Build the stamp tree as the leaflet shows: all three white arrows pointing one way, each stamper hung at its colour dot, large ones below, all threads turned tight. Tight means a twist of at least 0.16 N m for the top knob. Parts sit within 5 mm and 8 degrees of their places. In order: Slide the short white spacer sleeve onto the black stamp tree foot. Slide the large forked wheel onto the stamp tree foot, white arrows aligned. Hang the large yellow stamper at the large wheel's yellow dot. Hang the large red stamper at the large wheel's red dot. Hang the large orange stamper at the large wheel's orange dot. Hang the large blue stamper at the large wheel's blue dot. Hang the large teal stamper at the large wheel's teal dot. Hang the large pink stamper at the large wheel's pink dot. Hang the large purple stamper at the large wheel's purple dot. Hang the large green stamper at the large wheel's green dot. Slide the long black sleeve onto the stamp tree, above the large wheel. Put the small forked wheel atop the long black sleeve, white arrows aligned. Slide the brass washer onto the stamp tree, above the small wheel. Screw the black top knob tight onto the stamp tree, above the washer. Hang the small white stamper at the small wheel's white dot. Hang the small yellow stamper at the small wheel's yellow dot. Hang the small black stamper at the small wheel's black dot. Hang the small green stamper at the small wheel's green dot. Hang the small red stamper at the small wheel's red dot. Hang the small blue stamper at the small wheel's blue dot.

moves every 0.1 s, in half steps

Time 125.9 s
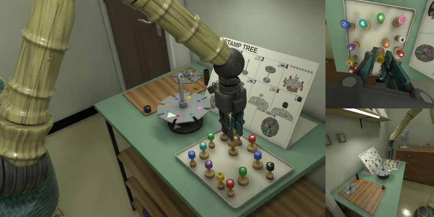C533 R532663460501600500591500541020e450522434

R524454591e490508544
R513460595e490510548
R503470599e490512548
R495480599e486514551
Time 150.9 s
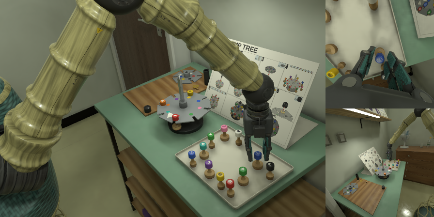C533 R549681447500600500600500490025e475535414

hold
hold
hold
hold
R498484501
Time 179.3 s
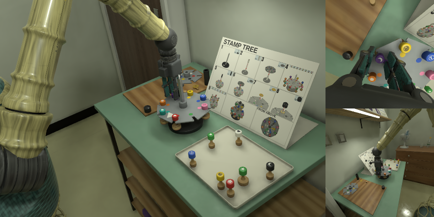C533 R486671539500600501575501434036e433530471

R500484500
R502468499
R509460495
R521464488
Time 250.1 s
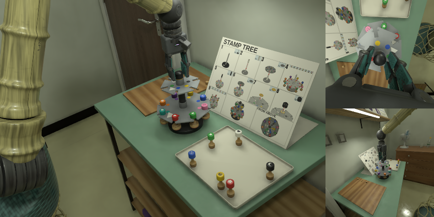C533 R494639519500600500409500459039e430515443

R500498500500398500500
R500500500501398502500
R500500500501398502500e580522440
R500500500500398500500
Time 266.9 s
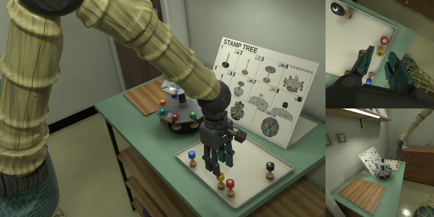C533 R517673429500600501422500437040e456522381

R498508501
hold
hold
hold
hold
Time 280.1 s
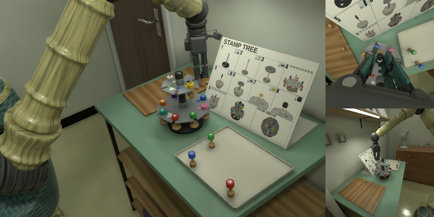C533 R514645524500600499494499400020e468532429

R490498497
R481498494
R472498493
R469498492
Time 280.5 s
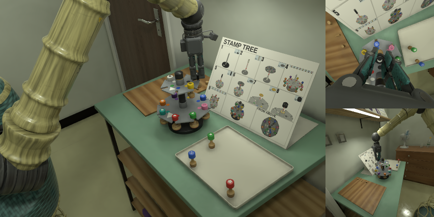C533 R510644523500600500494500400020e466530428

R474500492
R482502496
R489506500
R496508499500500500510
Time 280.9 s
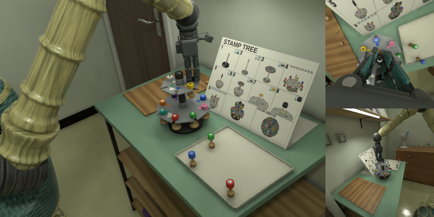C533 R507645522500600499494500400020e464529427

R500506500
hold
hold
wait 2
R500484500
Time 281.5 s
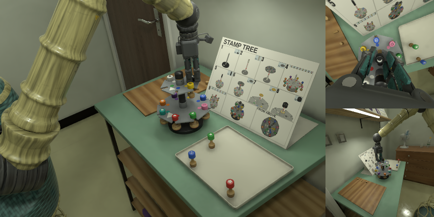C533 R507646522500600500494500400031e464529428

R499468498e495494487
R502460493e496492478
R509464482e497492473
R521478458e502492459
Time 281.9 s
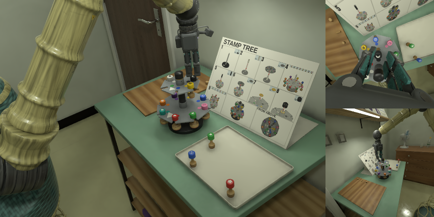C533 R508638520500600500494500400031e463527423

R530494436e508496446
R533510420e511500437
R534524411500500500509e515504433
R526538412e516506437
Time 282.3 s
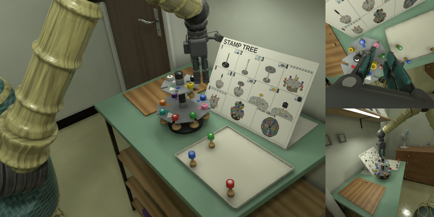C533 R515640504500600500494500400031e465527410

R517552417e515508448
R509566425e516512460
R501576432e515514471
R496582440e517514481
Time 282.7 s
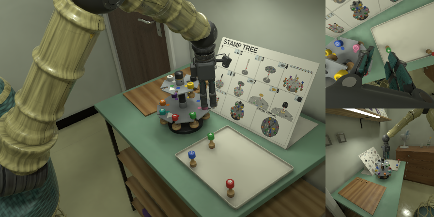C533 R517654487500600500494500400040e469530400

R493582450e519514493
R494574464e518514502
R496560476e516514509
R498538488e512510509
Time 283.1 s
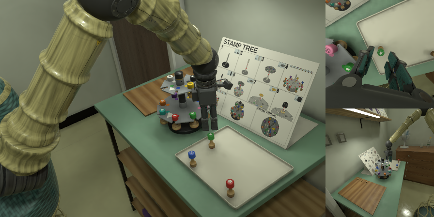C533 R515671478500600500494500400040e473533399

R499522496
hold
hold
R498498501
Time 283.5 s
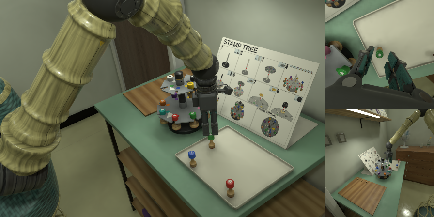C533 R515674478500600500494500400040e474534401

hold
hold
hold
R500508500
R500520500
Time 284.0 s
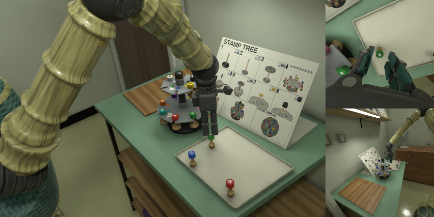C533 R515674478500600500494500400040e474534401

R501530502
R498532501
R498524501
R498512501
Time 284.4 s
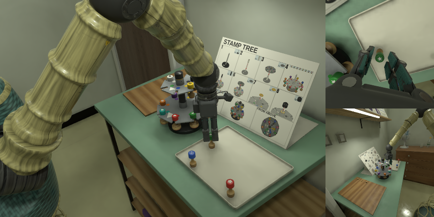C533 R515681478500600500494500400040e477536405

R500504500
R500502500
R500500500500500500460
hold
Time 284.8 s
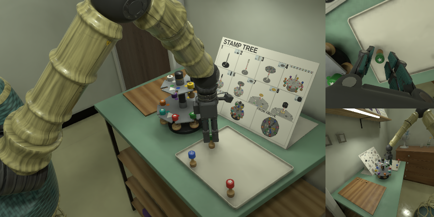C533 R515681478500600500494500400038e477536405

hold
hold
hold
hold
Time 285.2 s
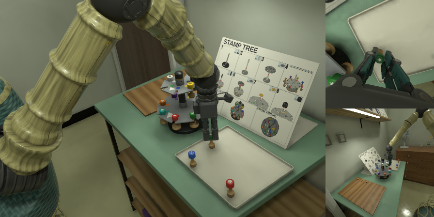C533 R515681478500600500494500400020e477536405

R498484501e497496486
R496464501
R486436503500498500500
R470418506e458464466
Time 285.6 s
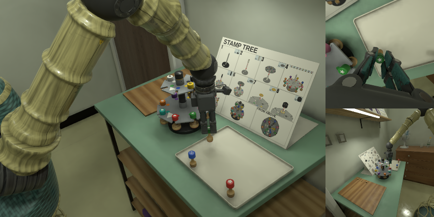C533 R513671478500600500495500400020e474533401

R447416512500498500500e451460469
R429424517500496500500e446460479
R421430522498494501500e444460486
R417432529498494501500e448464491
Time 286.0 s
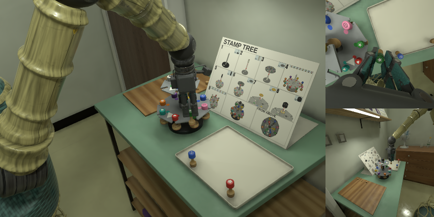C533 R498655482501600500498500400020e461524396

R416438538e453470500
R417444546501496502500
R421456560501494502500
R426468573501494502500e474484547
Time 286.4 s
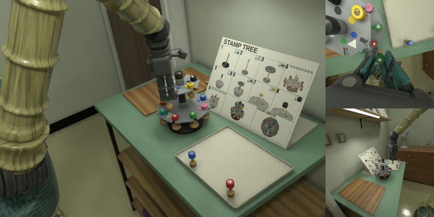C533 R481643494501600500502500400020e451518399

R435486585499494503500e487492566
R446498587e493500575
R465510574501498502500
R486514556503498501500
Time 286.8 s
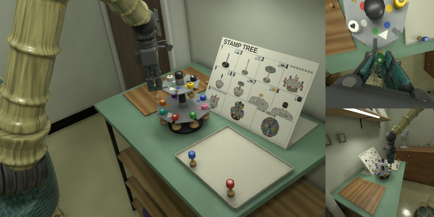C533 R471643511500600499504499400020e448517414

R505510532503498501500
R513504512
R509502501
hold
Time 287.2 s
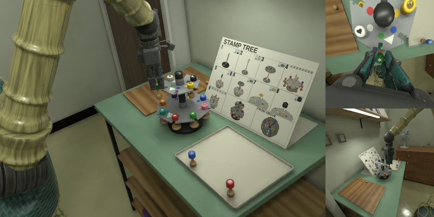C533 R473644513500600500505500400020e450518418

hold
hold
hold
R510498503
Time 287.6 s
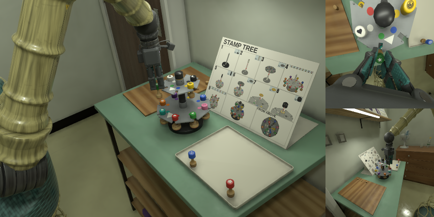C533 R473644513500600500505500400020e450518418

R520498508501500502500
R527500510
R531502508
R524502508e520510502
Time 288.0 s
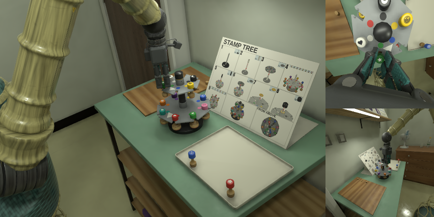C533 R479644515499600500505500400020e453520419

R517502507e515508501
R510504503
R502508499500500500511
R498506501
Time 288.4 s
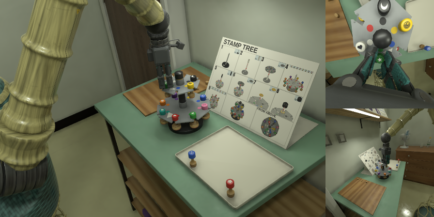C533 R481646515499600500505500400026e455521419

hold
hold
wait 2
R500496500
R500484500e499484498
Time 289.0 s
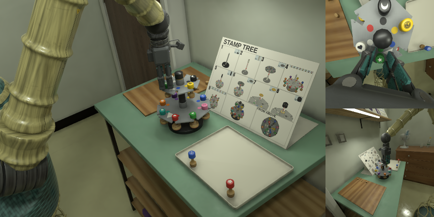C533 R481646516499600500505500400031e455521419

R500468500e499466498
R498454501e499456498
R498446501e496454495
R500452500e497456497
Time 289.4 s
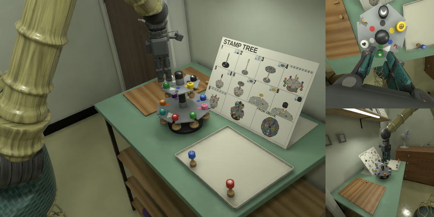C533 R481636516499600500505500400031e455513419

R500460500e499460498
R498462501e500462500
R498460501e499460498
R500462500e500460500
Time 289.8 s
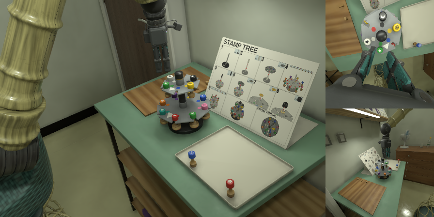C533 R481627516499600500505500400031e455504419

R500470500e503462503
R500486500e506474504
hold
hold
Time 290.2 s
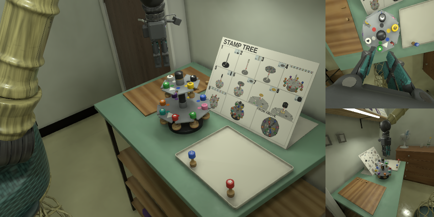C533 R481624516499600500505500400031e456499420

hold
hold
R504504488500500500509
R513512472
